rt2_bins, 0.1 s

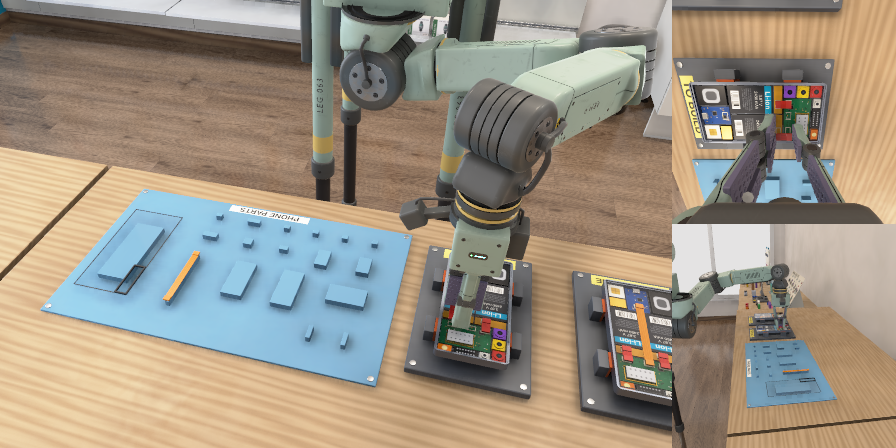R 643 190 921, 0 0 -100, 100 0 0, 21. Camera 1108 159 1433, -73 -20 -66, -26 97 0

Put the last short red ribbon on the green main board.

0 128 128 126 128 128 128 215
